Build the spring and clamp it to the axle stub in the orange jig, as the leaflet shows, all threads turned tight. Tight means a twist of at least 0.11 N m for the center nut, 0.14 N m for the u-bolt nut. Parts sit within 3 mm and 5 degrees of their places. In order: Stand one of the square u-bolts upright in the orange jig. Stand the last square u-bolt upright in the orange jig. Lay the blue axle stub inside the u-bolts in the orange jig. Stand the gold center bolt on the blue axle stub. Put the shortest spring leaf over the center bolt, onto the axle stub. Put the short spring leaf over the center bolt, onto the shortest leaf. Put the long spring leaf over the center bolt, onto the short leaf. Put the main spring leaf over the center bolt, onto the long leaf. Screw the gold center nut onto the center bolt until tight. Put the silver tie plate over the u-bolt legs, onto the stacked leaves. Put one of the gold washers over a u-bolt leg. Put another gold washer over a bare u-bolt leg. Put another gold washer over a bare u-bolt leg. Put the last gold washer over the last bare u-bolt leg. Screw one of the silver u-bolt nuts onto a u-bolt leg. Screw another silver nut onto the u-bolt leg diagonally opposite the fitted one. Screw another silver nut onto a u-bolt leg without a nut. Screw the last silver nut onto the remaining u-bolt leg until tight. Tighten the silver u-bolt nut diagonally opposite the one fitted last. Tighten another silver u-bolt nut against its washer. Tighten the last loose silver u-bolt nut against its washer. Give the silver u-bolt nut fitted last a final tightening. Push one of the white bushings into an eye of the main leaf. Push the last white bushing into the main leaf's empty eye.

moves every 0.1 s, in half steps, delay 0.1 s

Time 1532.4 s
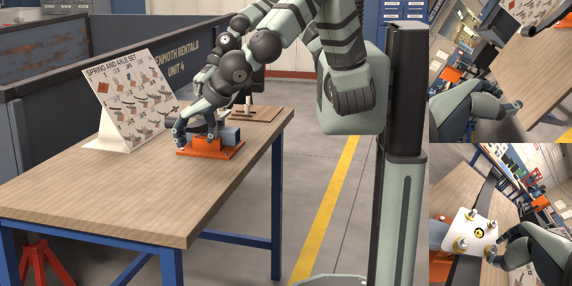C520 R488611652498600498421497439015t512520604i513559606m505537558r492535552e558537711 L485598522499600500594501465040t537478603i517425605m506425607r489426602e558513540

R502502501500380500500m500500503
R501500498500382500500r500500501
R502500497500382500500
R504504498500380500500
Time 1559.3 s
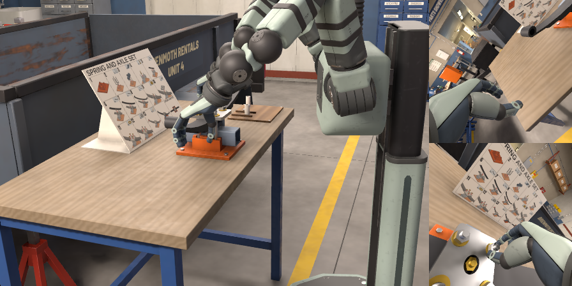C520 R488614653497600503430496571007t515525604i513551605m506538553r491536547e544524666 L485598522499600500594501465040t537478603i517425605m506425607r489426602e558513540

R500498496t500499500i499500500
R499496497499494497500i499500500
R499496497499486497500t500499500i500500499
R503494499498452499500t500499500i500500499e518494554
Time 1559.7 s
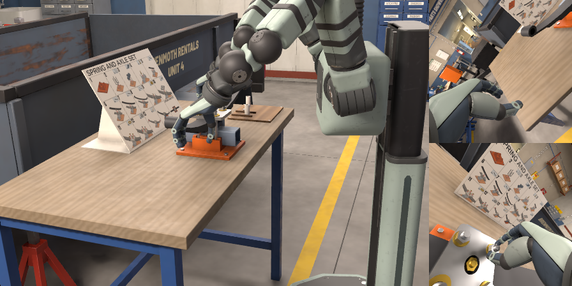C520 R487613653498600503428497569009t515524604i513553606m506538553r491536547e545524666 L485598522499600500594501465040t537478603i517425605m506425607r489426602e558513540

R504492500500412500500t500498500i500501499
R505492503500394500500t500494500i500506500m500500502r500499502e541514640
R505498503500394500500t499495500i500507500m500499504r500499504
R502500504500394500500t499498500i500505500m500497505r501498505
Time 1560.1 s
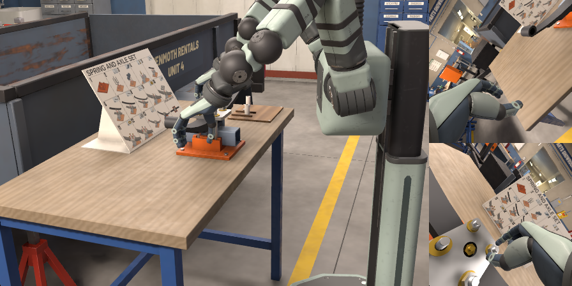C520 R488612652498600501401497515014t515520604i513557605m506538553r491535548e551524685 L486598522499600500594501465040t537478603i517425605m506425607r489426602e558513540

R501500503500394500500t498500500i500501500m500499506r501499505
R500498500500390500500m500500505r500499504
R503498499500386500500m500501504r500500503
R502500501499382502500r500500502
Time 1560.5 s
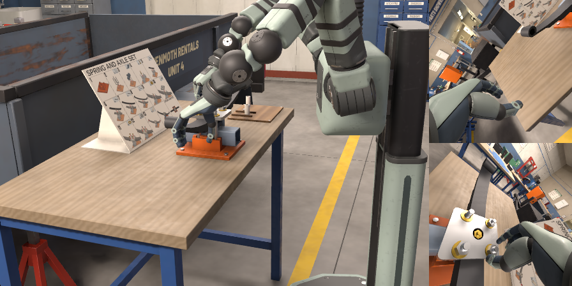C520 R488612652499600499420498440016t513519604i513560605m506536560r492534554e557535709 L485598522499600500594501465040t537478603i517425605m506425607r489426602e558513540

R502500501499382502500m500500502
R500500500500382500500r500500501
R501500498500380500500
R503502499500380500500
